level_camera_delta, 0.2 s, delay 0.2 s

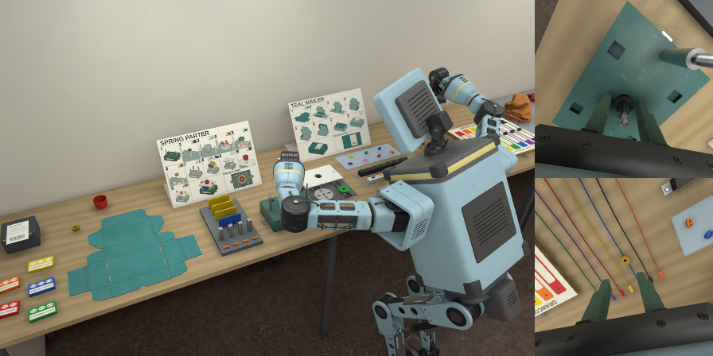R 806 1023 1959, 0 100 0, -99 0 -14, 40. L 75 1129 1404, 0 100 -1, -75 1 67, 38. Base. Camera 2002, -1 58 81, 100 1 0

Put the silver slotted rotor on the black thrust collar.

R500500500 L500487500500499500500 B500500500
